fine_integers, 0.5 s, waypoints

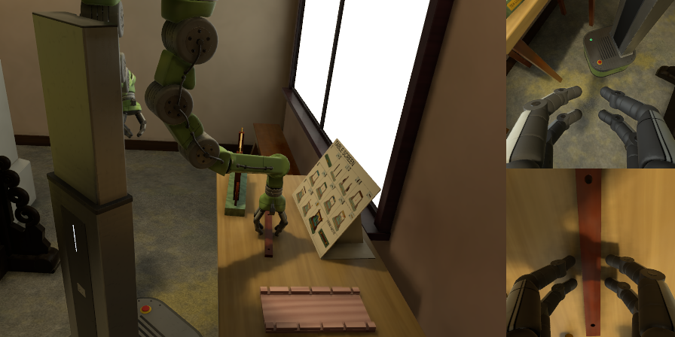R 388 -294 17, 0 0 -100, -63 78 0, 40, tips 18 -28 147, 18 28 147, -18 28 147, -18 -28 146. L 353 464 158, -17 -49 -85, -94 34 -1, 24, tips 19 20 146, 18 -20 147, -18 -20 146, -18 20 147. Base. Camera -624 -1000 842, 71 56 -43, 65 -75 8
38833,-29368,1746,10446,-29593,46,4017,1838,-2779,14656,1842,2838,14701,-1842,2792,14683,-1842,-2778,14636,35253,46405,15776,15273,-21826,4338,2364,1873,1992,14642,1842,-1972,14679,-1842,-1961,14636,-1842,1961,14654,0,0,0

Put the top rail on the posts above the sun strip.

38785,-29363,1517,10449,-29620,72,3109,1838,-2279,14656,1842,2232,14687,-1842,2290,14674,-1842,-2278,14636,35233,46427,15756,15271,-21826,4340,2372,1897,1926,14681,1842,-1980,14674,-1842,-1928,14622,-1842,1991,14663,12,9,0
